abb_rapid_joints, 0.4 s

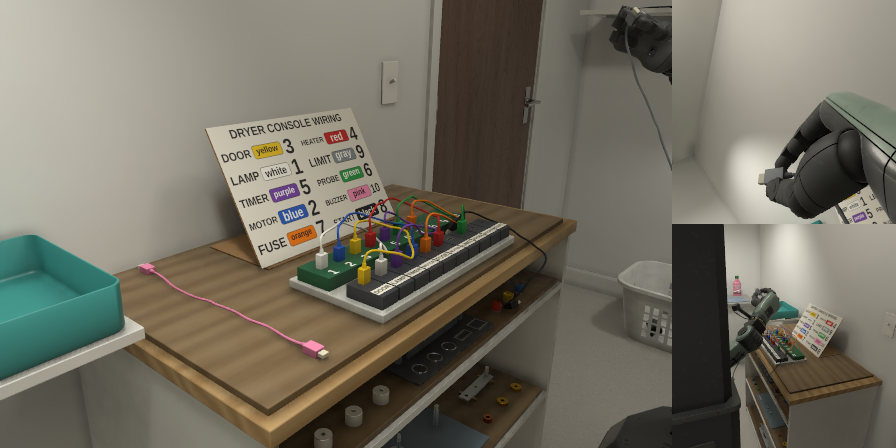R joints 93 -17 145 91 -51 14, 283 -311 1300, 99 1 16, -7 -89 45, 4, tips 20 40 148, 21 71 150, 8 54 76, -14 52 67. Torso joints 697. Base. Camera 1457 -33 1267, -72 -61 -32, -65 76 0
MoveAbsJ [93.3,-16.6,144.7,91.0,-51.1,14.5], vmax, fine, tool0;
g_MoveTo 3.8;
Set_thumb [20.0,39.7,148.3];
Set_index [21.3,70.9,150.2];
Set_middle [8.2,54.5,75.7];
Set_ring [-13.5,52.2,67.1];
Set_torso [697.0];
Set_base [0.0,0.0,0.0];

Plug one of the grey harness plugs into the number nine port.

MoveAbsJ [85.1,-25.5,144.4,94.4,-36.4,-8.1], vmax, fine, tool0;
g_MoveTo 0.0;
Set_thumb [23.0,72.3,134.6];
Set_index [27.2,37.7,134.3];
Set_middle [8.1,53.6,76.3];
Set_ring [-13.5,52.3,67.1];
